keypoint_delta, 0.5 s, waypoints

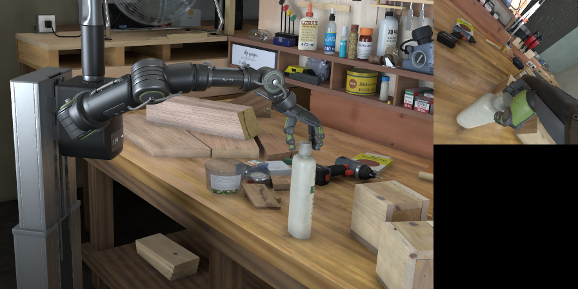R 248 467 1592, 3 100 -2, 96 -3 27, 44, tips 16 21 113, 25 81 114, 7 80 114, -11 81 112, -28 78 98. Camera 731, 1 29 96, 100 -3 0

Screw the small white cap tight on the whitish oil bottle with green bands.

R499500495514501490490499521t500500500i500500500m500500500r500501500l499503499
